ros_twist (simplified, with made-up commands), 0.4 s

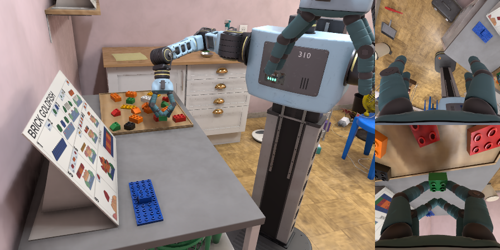R 276 -392 72, 31 31 -90, -71 71 0, 25, tips 18 -20 130, 19 22 131, -19 5 126, -19 -5 126. L 557 164 406, 0 0 -100, 0 -100 0, 112, tips 19 66 131, 19 -66 131, -19 -66 131, -19 66 131. Base. Camera 997 248 511, -72 -52 -45, -60 80 4

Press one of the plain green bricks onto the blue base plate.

right_twist: {linear: {x: 0.222, y: 0.171, z: 0.041}, angular: {x: -0.01, y: -0.01, z: 0.11}}
right_gripper: {position: 0.010}
right_thumb: {thumb_x: 0.000, thumb_y: 0.000, thumb_z: 0.000}
right_index: {index_x: 0.000, index_y: 0.000, index_z: 0.000}
right_middle: {middle_x: 0.000, middle_y: 0.000, middle_z: 0.000}
right_ring: {ring_x: 0.000, ring_y: 0.000, ring_z: 0.000}
left_twist: {linear: {x: 0.002, y: -0.001, z: -0.001}, angular: {x: 0.00, y: 0.00, z: 0.00}}
left_gripper: {position: 0.112}
left_thumb: {thumb_x: 0.000, thumb_y: 0.000, thumb_z: 0.000}
left_index: {index_x: 0.000, index_y: 0.000, index_z: 0.000}
left_middle: {middle_x: 0.000, middle_y: 0.000, middle_z: 0.000}
left_ring: {ring_x: 0.000, ring_y: 0.000, ring_z: 0.000}
cmd_vel: {linear: {x: 0.000, y: 0.000}, angular: {z: 0.000}}
